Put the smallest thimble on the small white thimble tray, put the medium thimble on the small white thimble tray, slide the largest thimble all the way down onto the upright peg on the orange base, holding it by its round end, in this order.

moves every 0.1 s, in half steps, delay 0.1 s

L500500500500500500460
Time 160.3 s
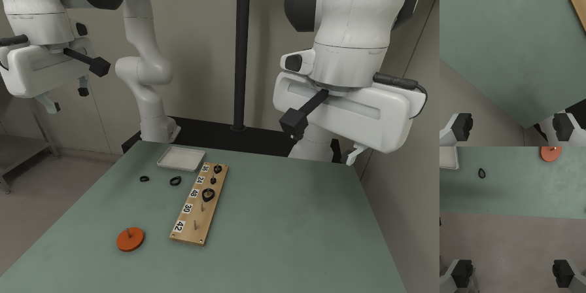C533 R421549367500600500483500401080e424485487 L543557331498600499439500580080e612488430

L493504508498500501460
L481508520497498504460
L466516536495496507500
L452526552492494511500
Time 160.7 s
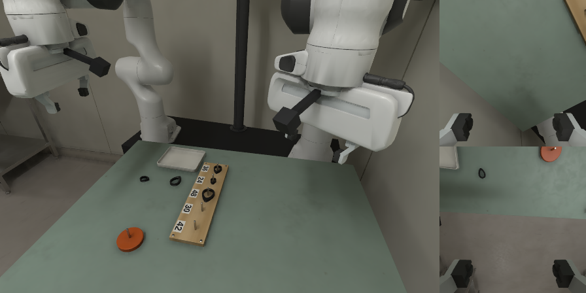C533 R421549367500600500483500401080e424485487 L540559334496600497438500579076e613488430

L442532563489494514473
L436538570486492518500
L433544572484490519500
L500502500501500502500
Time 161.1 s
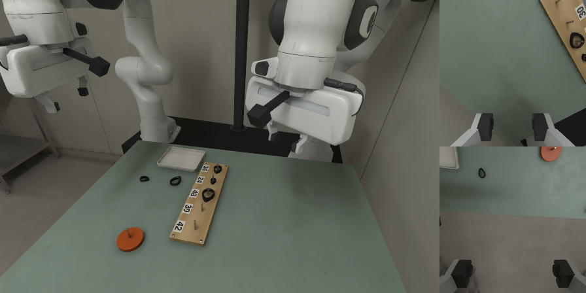C533 R421549367500600500483500401080e424485487 L532563343491599491436501577038e617488433

L497502504500500500500
hold
hold
hold
L490506511499500503500
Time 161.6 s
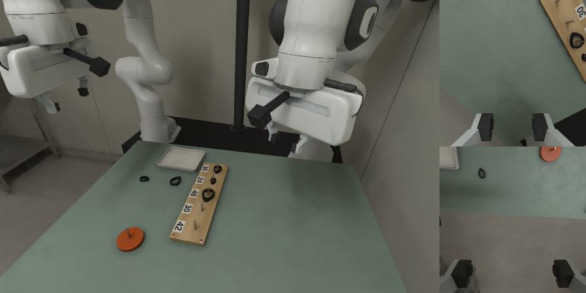C533 R421549367500600500483500401080e424485487 L532563343491599491436501577038e617488433

L478512524497498504500
L467518538495496507500
L458526547492494511500
L452532552489494514500
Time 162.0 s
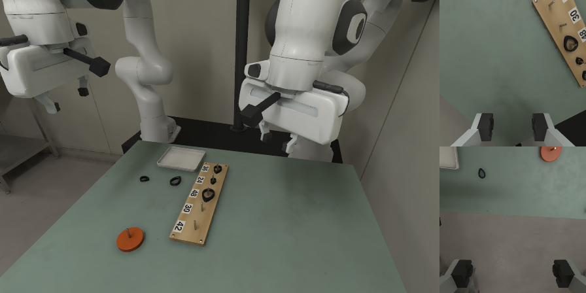C533 R421549367500600500483500401080e424485487 L527566348488599489435501576038e617489434

L448536554487492515500
L447540556485492516500
L449542555485492516500
L452546552485492516500
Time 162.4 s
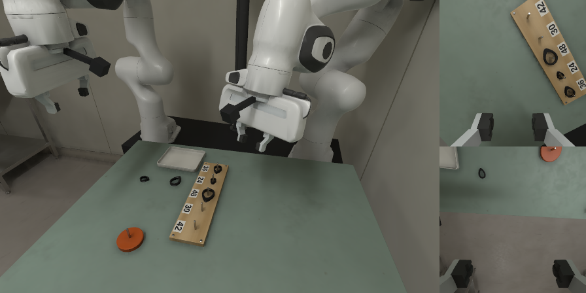C533 R421549367500600500483500401080e424485487 L516574360479596479430501571038e617488437

L451550550485494516500
L453554549485494514500
L457554545485492514500
L467550538488494512500
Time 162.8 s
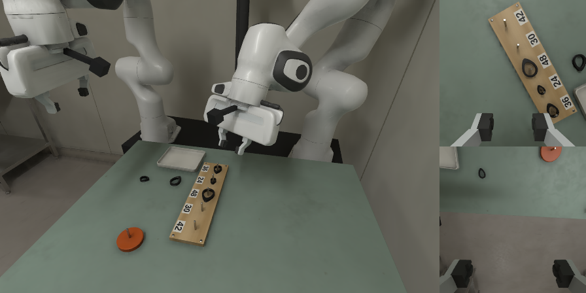C533 R421549367500600500483500401080e424485487 L506584371471590467425501566038e607486439

L474542528491496509500
L478538524493498508500
R500500500 L479540521493498508500
L484542519495498507500
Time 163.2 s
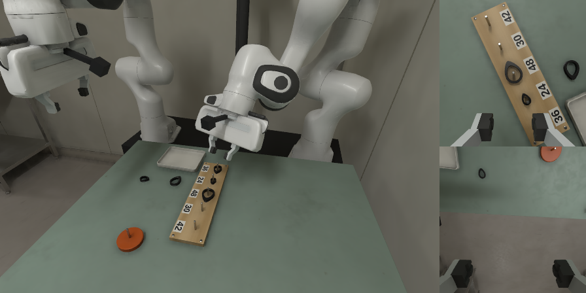C533 R421549367500600500483500401080e424485487 L499593378466584458422500563038e592485440

L485542516495498504500
L488538512495498504500
L491532509495498503500
L494520505
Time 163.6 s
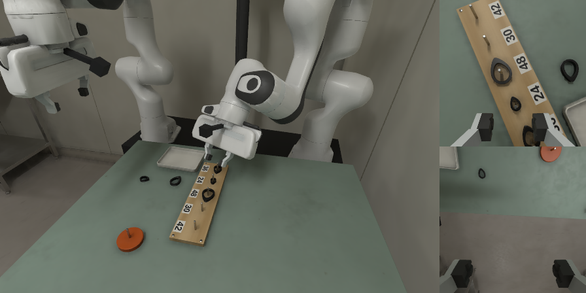C533 R421549367500600500483500401080e424485487 L496602382464581453421499561038e583485435

L499508503500500500500
hold
hold
L499502498
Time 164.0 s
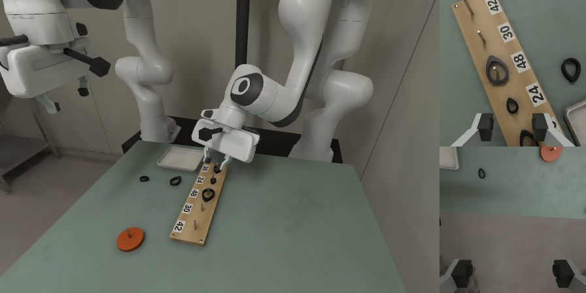C533 R421549367500600500483500401080e424485487 L495605382463580452421500561038e581486433

L497508495494500505500
L493516490487500511500
L492526493485500511500
L496536495486500509500
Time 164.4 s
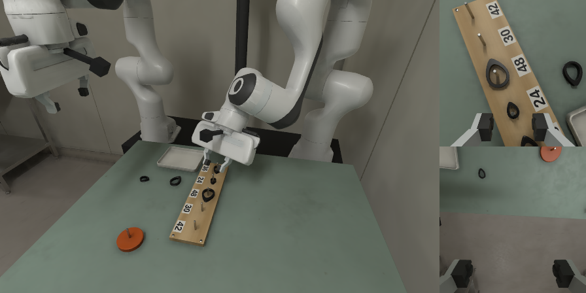C533 R421549367500600500483500401080e424485487 L495606381460576449421499561038e579486432

L499538498
L501536502
L501526502
L500518500
